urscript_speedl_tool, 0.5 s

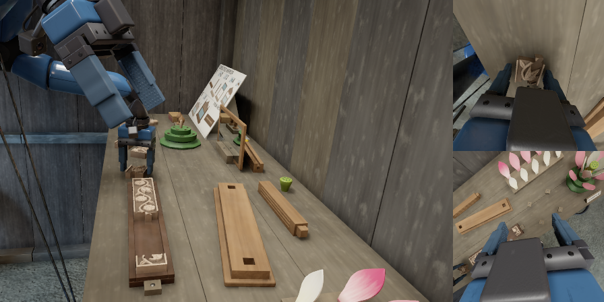R -102 94 433, 56 82 -10, -18 0 -98, 94. L -228 397 983, 0 100 0, 100 0 -8, 68. Base. Camera 423, 3 31 95, 100 -8 0

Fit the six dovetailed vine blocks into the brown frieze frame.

speedl(in_tool([0.000, 0.000, 0.000, 0.00, 0.00, 0.00]), a=5) # right
rq_move(0) # right
speedl(in_tool([0.001, 0.000, 0.008, 0.00, 0.00, -0.02]), a=5) # left
rq_move(223) # left
set_base([0.000, 0.000, 0.000])
